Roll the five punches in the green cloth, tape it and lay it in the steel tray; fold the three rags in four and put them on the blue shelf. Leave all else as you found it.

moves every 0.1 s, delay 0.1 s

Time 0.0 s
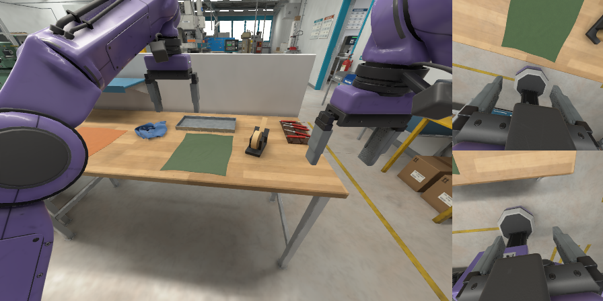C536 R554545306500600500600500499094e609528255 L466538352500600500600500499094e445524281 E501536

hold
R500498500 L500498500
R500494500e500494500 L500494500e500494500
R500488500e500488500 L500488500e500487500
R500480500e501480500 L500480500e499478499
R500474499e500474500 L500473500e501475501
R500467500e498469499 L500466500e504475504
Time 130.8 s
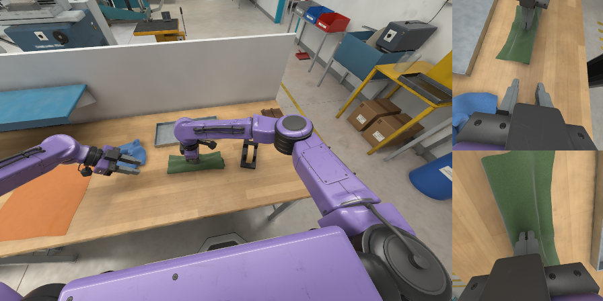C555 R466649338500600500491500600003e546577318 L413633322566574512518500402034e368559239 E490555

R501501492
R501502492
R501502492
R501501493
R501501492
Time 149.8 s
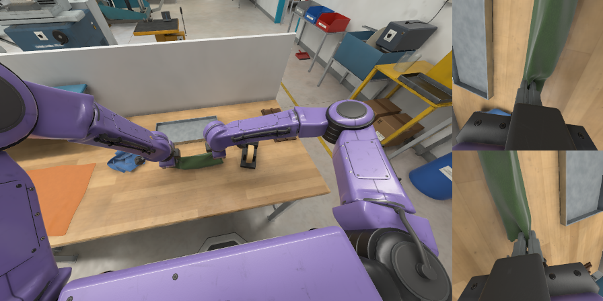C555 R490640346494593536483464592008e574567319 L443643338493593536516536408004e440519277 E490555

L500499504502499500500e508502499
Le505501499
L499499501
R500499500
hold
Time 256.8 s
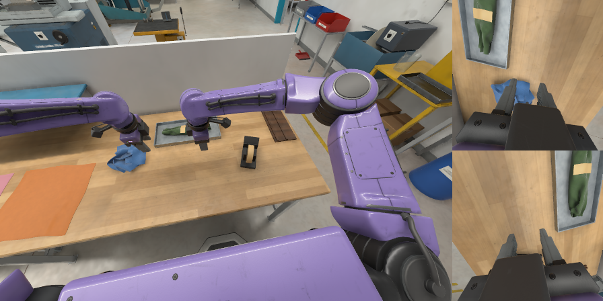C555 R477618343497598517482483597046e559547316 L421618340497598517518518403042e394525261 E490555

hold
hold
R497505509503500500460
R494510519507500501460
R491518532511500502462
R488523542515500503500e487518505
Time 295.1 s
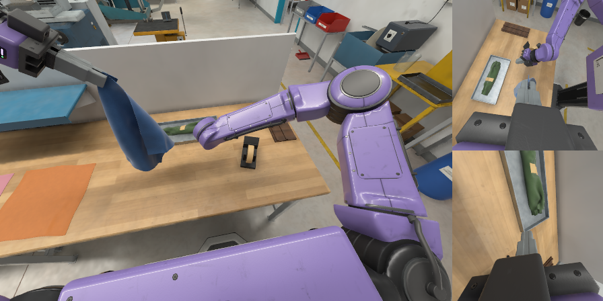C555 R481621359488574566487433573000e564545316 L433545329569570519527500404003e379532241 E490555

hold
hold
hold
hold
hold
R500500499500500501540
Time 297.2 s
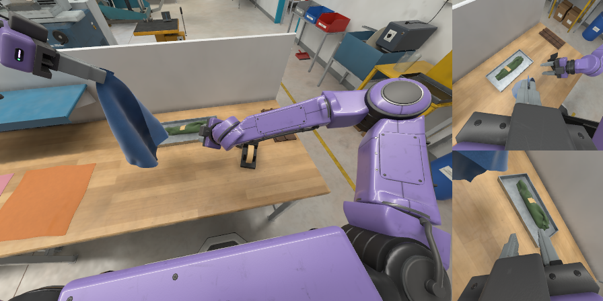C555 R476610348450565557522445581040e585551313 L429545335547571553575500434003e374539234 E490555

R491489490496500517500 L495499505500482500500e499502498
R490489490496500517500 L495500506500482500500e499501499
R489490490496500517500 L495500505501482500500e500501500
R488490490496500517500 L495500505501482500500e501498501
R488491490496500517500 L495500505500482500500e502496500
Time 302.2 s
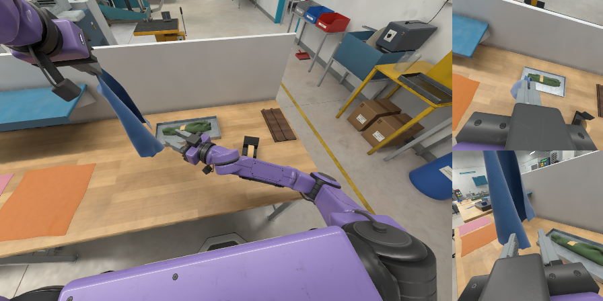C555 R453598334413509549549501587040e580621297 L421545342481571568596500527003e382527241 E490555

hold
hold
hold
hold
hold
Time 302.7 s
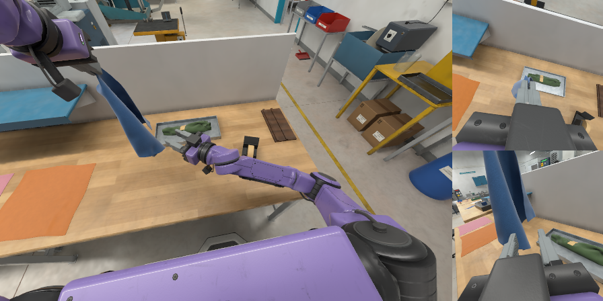C555 R453598334413509549549501587040e580621297 L421545342481571568596500527003e382527241 E490555

hold
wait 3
R495501503500500500488
R488502507
R479504513e478503505
R472505517e471504505
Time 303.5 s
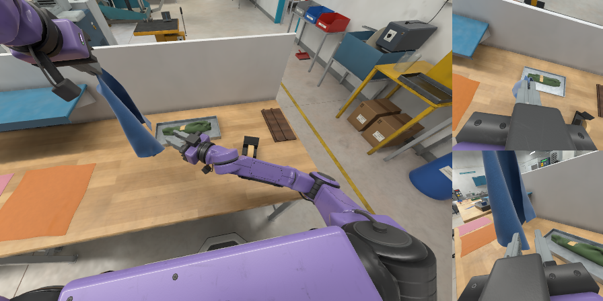C555 R451598335413508549549501587028e577621298 L421545342481571568596500527003e382527241 E490555

R468506519501500499500e467503505
R468505519e467501505
R472504516e471500505
R476502514e475499504
R479501512e478498504
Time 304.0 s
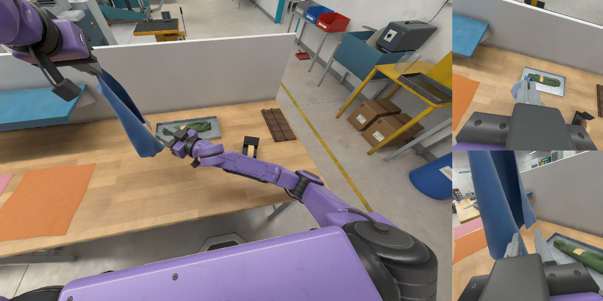C555 R439600342413509549549500587028e565621300 L421545342481571568596500527003e382527241 E490555

R480500511e480497503
R481501511e480497503
R481501510e480497503
R481500510e480496503
R481500510e481496503
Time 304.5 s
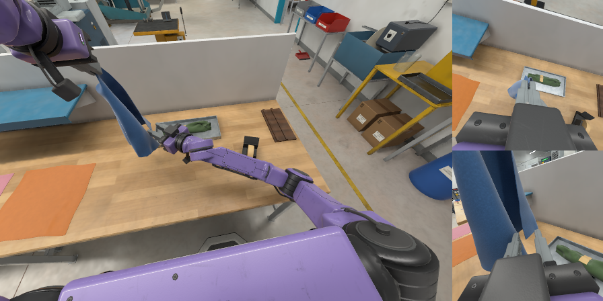C555 R432601346413509549549499587028e557620301 L421545342481571568596500527003e382527241 E490555

R484500509e483496502
R487500506e487497501
R493500504e492498500
Re496499500
hold
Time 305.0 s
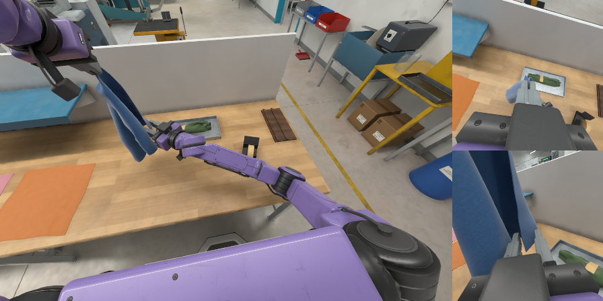C555 R426601349413509549549499587028e552619301 L421545342481571568596500527003e382527241 E490555

hold
hold
hold
hold
hold
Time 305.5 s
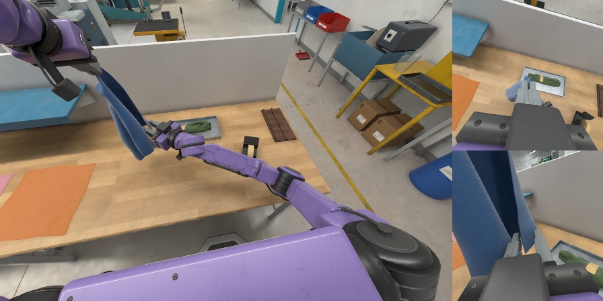C555 R426601349413509549549499587028e552619301 L421545342481571568596500527003e382527241 E490555

hold
hold
hold
hold
hold
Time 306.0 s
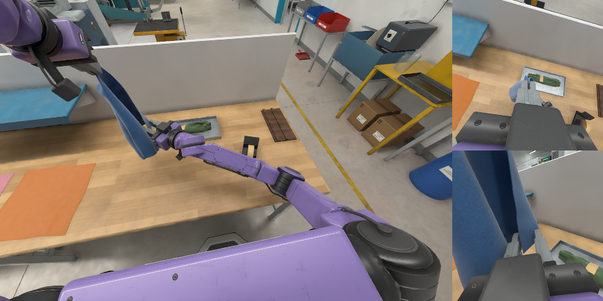C555 R426601349413509549549499587028e552619301 L421545342481571568596500527003e382527241 E490555

hold
hold
hold
hold
hold
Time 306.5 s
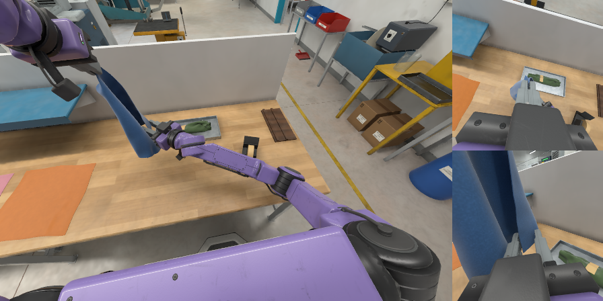C555 R426601349413509549549499587028e552619301 L421545342481571568596500527003e382527241 E490555

hold
hold
hold
hold
hold
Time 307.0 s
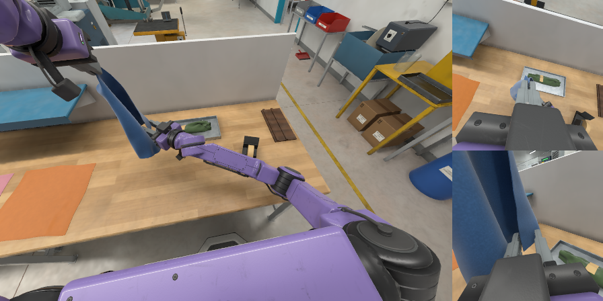C555 R426601349413509549549499587028e552619301 L421545342481571568596500527003e382527241 E490555

hold
hold
hold
hold
hold
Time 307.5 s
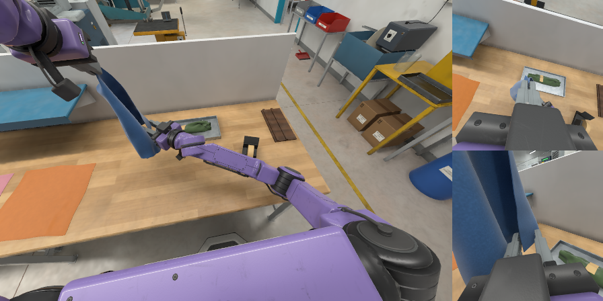C555 R426601349413509549549499587028e552619301 L421545342481571568596500527003e382527241 E490555

hold
hold
hold
hold
hold
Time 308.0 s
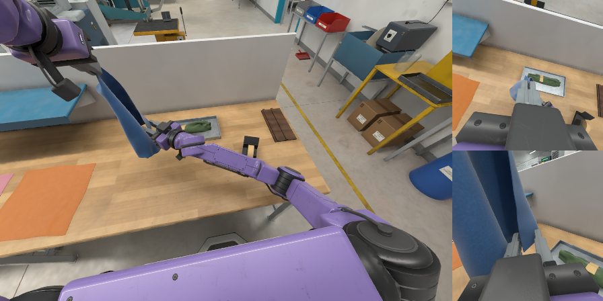C555 R426601349413509549549499587028e552619301 L421545342481571568596500527003e382527241 E490555

hold
hold
hold
hold
R500500500500500500490
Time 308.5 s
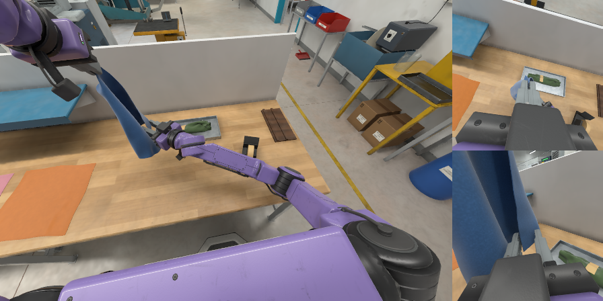C555 R426601349413509549549499587028e552619301 L421545342481571568596500527003e382527241 E490555

R500500500500500500490
R500500500500500500490
R500499500500500500491
R500499500500500500491
R500499500500500500495
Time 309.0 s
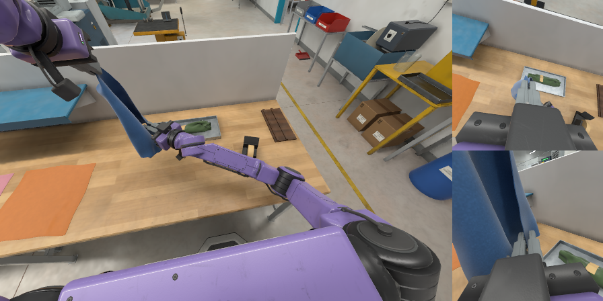C555 R426601349413509549549499587008e552619302 L421545342481571568596500527003e382527241 E490555

hold
hold
hold
hold
hold
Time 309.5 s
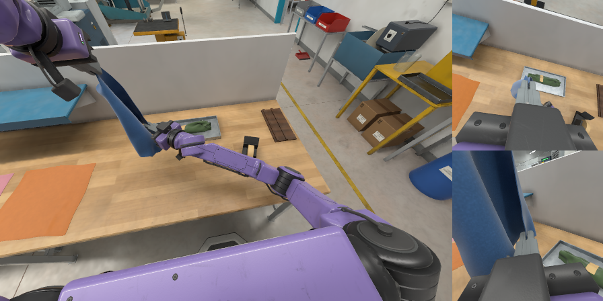C555 R426600349413509549549499587002e552619302 L421545342481571568596500527003e382527241 E490555

hold
R501500499 L500500500501501500500
R504499499499498497500 L500502499501504500500
R509498498499497494500 L500504498502507500500
R515496497498496489500 L500506496502512499500
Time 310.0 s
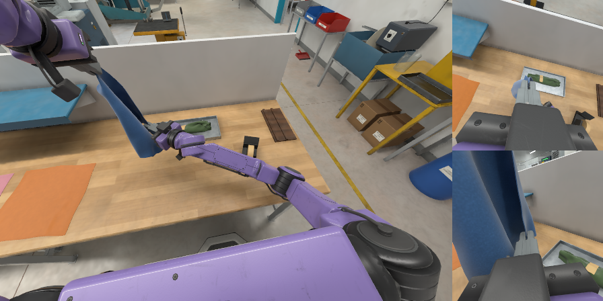C555 R426600349413510548549499587002e553617303 L421545342482571569597500525003e381529240 E490555

R520495495497494486500 L500508495503516498500
R524494494497493483500 L500509494503519498500
R526493493497493482500 L500510493503520498500
R527493493497493481500 L500511493503520498500
R527493493497493481500 L501511493503520498500
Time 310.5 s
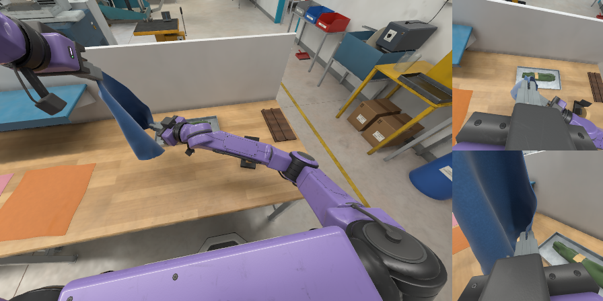C555 R435598347413528541541493591002e563603312 L421548340500568573600497503003e374539235 E490555

R527493493496493481500e519462514 L501511493504520498500
R528493493496492481500e516465511 L501510493504520498500
R528493493496492481500 L501510492504520497500
R528493492497492481500 L501511492503520497500
R528492492497493481500 L502512492503520497500
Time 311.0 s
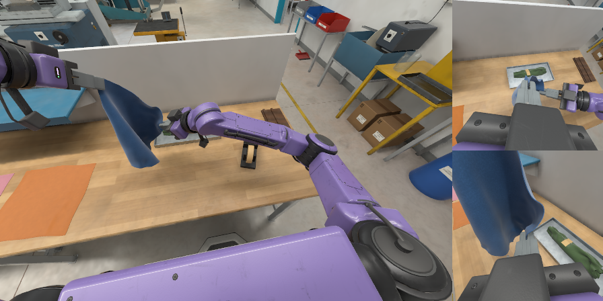C555 R445596345420551532530488595002e570590317 L421553338521564574597495476003e369551230 E490555

R528492493497493481500 L502512492503520498500
R528491493496493481500 L503512492504521498500
R527490493496492481500e502471504 L504513492504521498500
R526490492496492481500e501473503 L505513492504521498500
R524490492497492481500e496473503 L505514492503520498500
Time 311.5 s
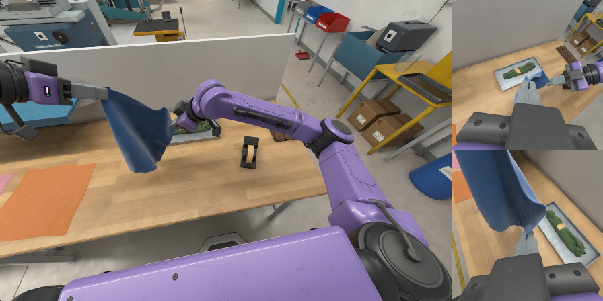C555 R456593342433570523518486597002e573578319 L422558334543560567586494450003e367558227 E490555

R523491493497493481500e496473503 L505514492503520497500
R522491493497493481500e494473502 L506515492503520497500e499508498
R522491493496493481500 L506515492504520497500e499508499
R522490493496493481500 L507515492504520498500
R522490493496493481500 L508516492504521498500
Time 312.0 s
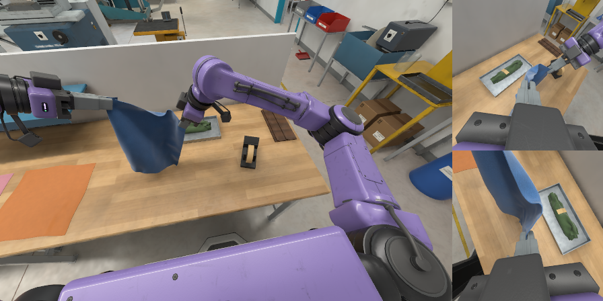C555 R465589339450586514505487599002e571568319 L425563331562555556570494429003e367562226 E490555

R522489494497493482500 L508516492503521498500
R522489494497493482500 L509517491503521498500
R522488493497493482500 L509517491503520498500
R523489493497493481500 L509517491504520497500
R523488493497493481500e488474496 L508517491504520497500
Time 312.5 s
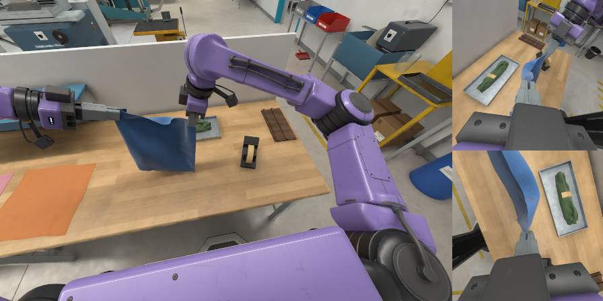C555 R474585337472596506494492599002e568556318 L428570328576552539547496412003e367562228 E490555

R522488493497493481500 L507516491504520498500
R521488494497493482500 L507516492503520498500
R519490495497494484500 L506514493502517498500
R515492496497495488500 L505511494502513498500
R510495498498497492500 L504507496501508499500
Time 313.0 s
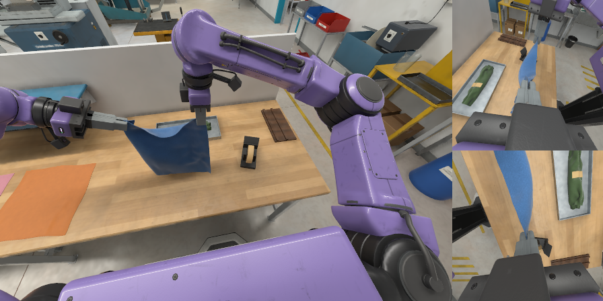C555 R482581334495600501483498599002e564548316 L431576325586548520523499403003e367561233 E490555

hold
hold
hold
hold
hold
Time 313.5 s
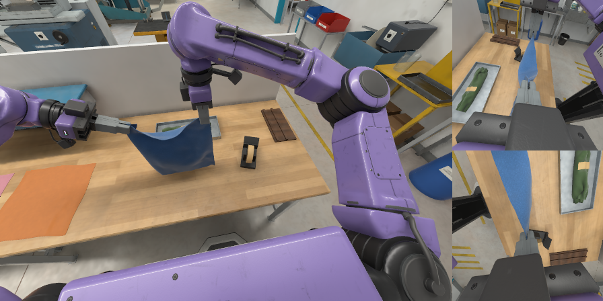C555 R484580334500600500482500598002e563546316 L431578324587547516518500402003e367560234 E490555

hold
hold
hold
hold
hold
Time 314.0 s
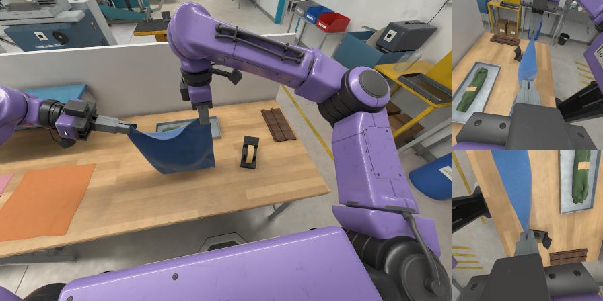C555 R484580334500600500482500598002e563546316 L431578324587547516518500402003e367560234 E490555

hold
hold
hold
hold
hold
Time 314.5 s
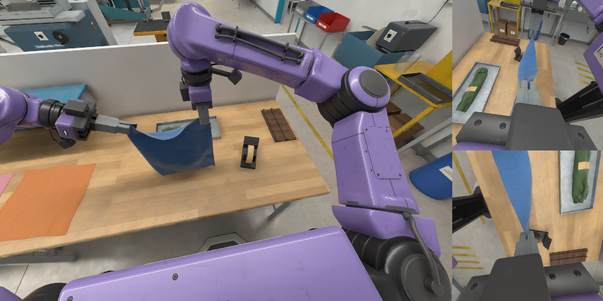C555 R484580334500600500482500598002e563546316 L431578324587547516518500402003e367560234 E490555

hold
hold
hold
hold
hold
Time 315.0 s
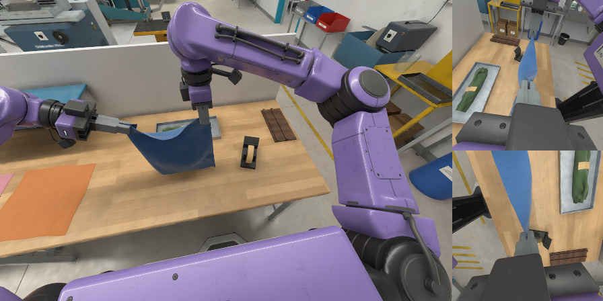C555 R484580334500600500482500598002e563546316 L431578324587547516518500402003e367560234 E490555

hold
hold
hold
R501499500 L499499500501500497500
R502498500 L497498499502500494500
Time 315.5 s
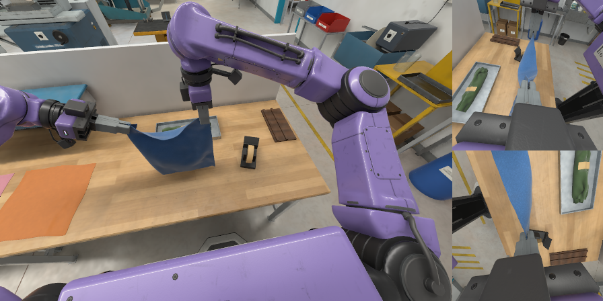C555 R484580334500600500482500598002e563546316 L431578324587546516518500402003e367561233 E490555

R503496500 L495497499502500491500
R503495500 L494496498502500488500
R504495500 L493495498502500486500
R505495500 L493494498503500484500
R505494500 L492494499503501484500
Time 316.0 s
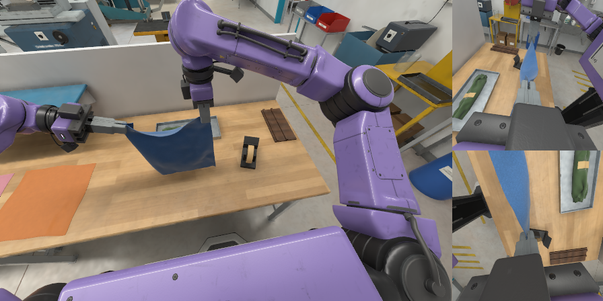C555 R485579334500600500482500598002e564545315 L429576324593532517518500402003e367563231 E490555

R505494500 L492494499503500484500
R504495500500500499500 L493495499502500487500
R503496500 L495496499502500490500
L497498499501500493500
hold
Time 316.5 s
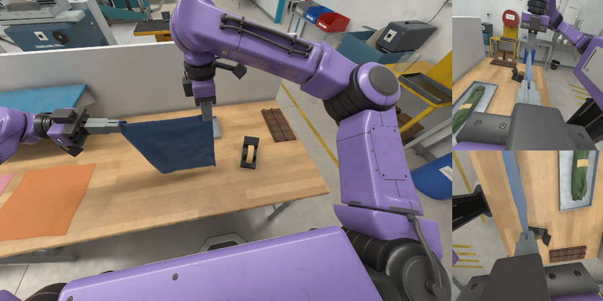C555 R486577334500600500482500598002e565543315 L427574323597516518518501402003e366566230 E490555

hold
hold
R501500500
hold
hold
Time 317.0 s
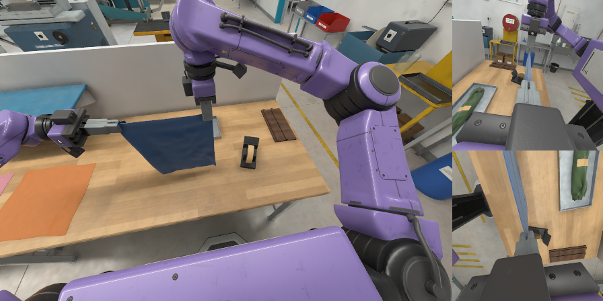C555 R486577334500600500482500598002e565543315 L427574323597514518518500402003e366566230 E490555

hold
hold
hold
hold
hold
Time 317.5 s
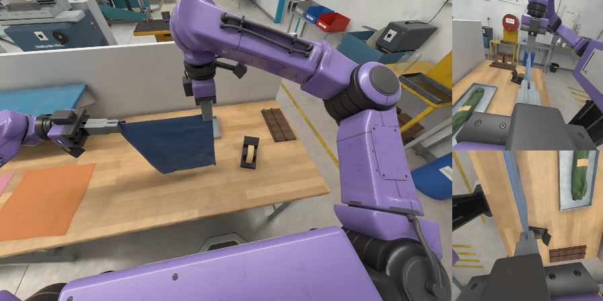C555 R486577334500600500482500598002e565543315 L427574323597514518518500402003e366566230 E490555

hold
hold
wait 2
R499500503501500500500 L499499502500497501500
R498499506502500500500 L498499505499493502500
R496499510 L496498509498487504500
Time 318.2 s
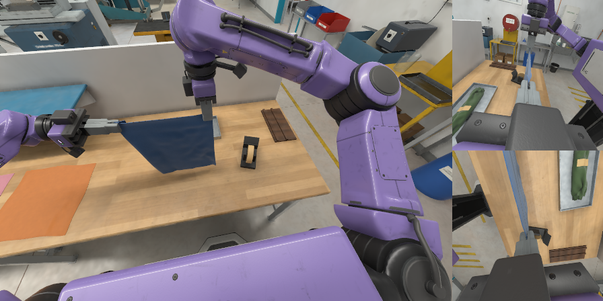C555 R486577335500600500482500598002e565543315 L426574324597515520520500402003e366566229 E490555

R494498512503500501500e492505502 L495499511497483505500
R493498514504500501500 L494499513497481506500
R493498515504500501500 L493499514497480506500
R493498516504500501500 L493498515497479506500
R493498516504500501500 L493498515497479506500
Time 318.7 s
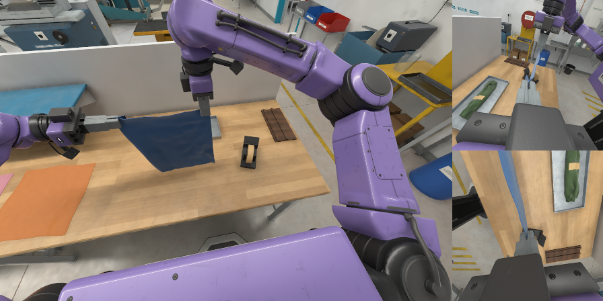C555 R484576340499600504482496598002e561544315 L424574328589522539541498409003e366569223 E490555

R492498515504500501500 L493498515496478505500
R492498515504500500500 L493498514497479505500
R492498515504500500500 L492499514497478505500
R492499516504500501500 L492499514497479506500
R492499516504500501500e490506502 L492499514497479506500
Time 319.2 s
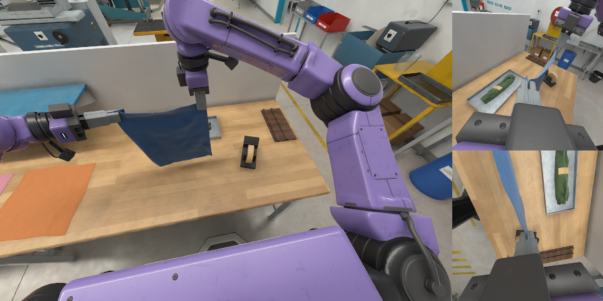C555 R480575346499600509482490598002e557545315 L421573335571531564567498426003e367571219 E490555

R492500516504500501500 L492500514496479506500
R492500516504500501500 L492500515496479505500
R492501516505500501500 L492500515496478504500
R492501516505500501500 L492500515495478503500
R491502517505500501500 L491501515494478503500
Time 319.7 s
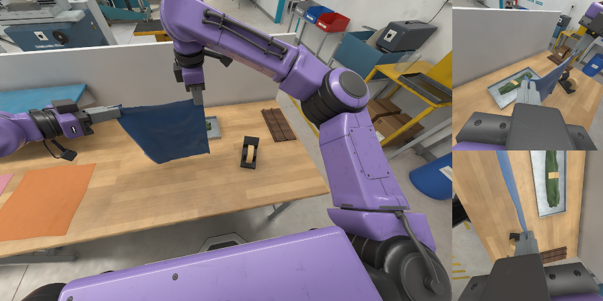C555 R477575352497599514482486597002e553547316 L419574340551539577584499445003e366570219 E490555

R491502517504500501500 L491501515494479502500
R491503517504500501500 L491502516494479502500
R491503517504500501500e487508501 L491503516494479502500
R491504517505500501500 L492503515494478502500
R491504517505500501500 L492503515494478502500
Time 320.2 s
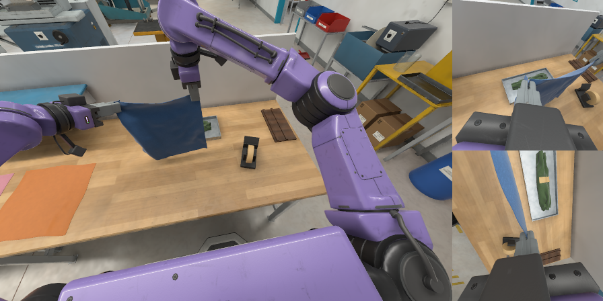C555 R473576359496598520482480596002e548549316 L415575346524548584596499473003e366565225 E490555

R491504517505500501500 L492502515494478502500e503484527
R490504517505500501500 L491503515494478502500
R491504516505500500500 L492503514494479501500
R492504514 L493502512495482501500
R494503511503500500500 L495501509496486501500
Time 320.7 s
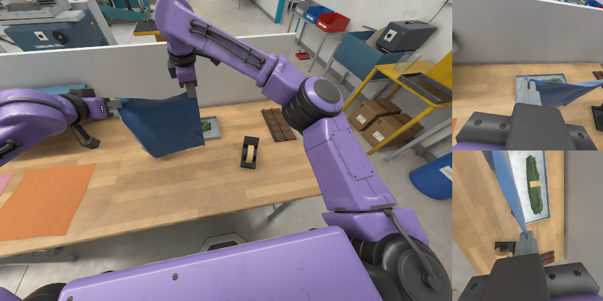C555 R470578365496597525482474595002e543551315 L412576351501555584600500499003e368558236 E490555

R496501507 L497500505498491501500
hold
hold
hold
hold
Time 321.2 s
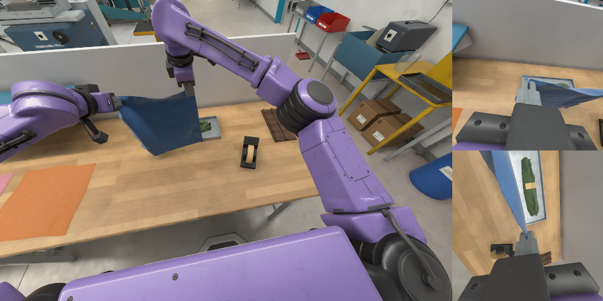C555 R468578367495596527483473595002e542551315 L411577353492557582600500509003e369556239 E490555

hold
hold
hold
hold
hold
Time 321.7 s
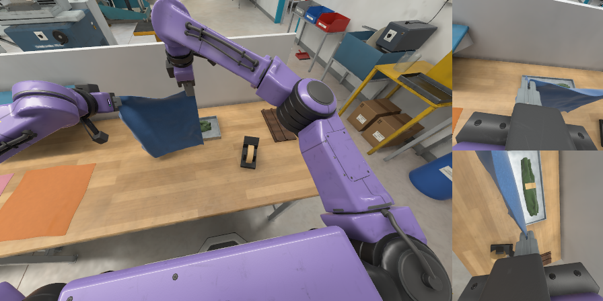C555 R468578367495596527483472595002e542551315 L411577353492557582600501509003e369556239 E490555

hold
hold
hold
hold
hold
